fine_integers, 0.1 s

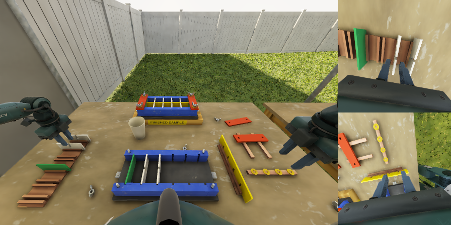R 298 -366 217, 1 0 -100, -100 0 -1, 36. L 467 500 86, -1 -1 -100, 100 -8 -1, 25. Base. Head 0 38. Camera 116 0 534, 79 0 -62, 0 -100 0
29813,-36597,21695,-22089,22198,-83,3609,46661,49950,8566,-23059,-21335,179,2511,0,0,0,-2,6630

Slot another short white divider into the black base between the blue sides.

29797,-36627,21673,-22090,22197,-82,3609,46862,50739,8466,-22739,-21573,77,2511,-8,-1,0,3,6628
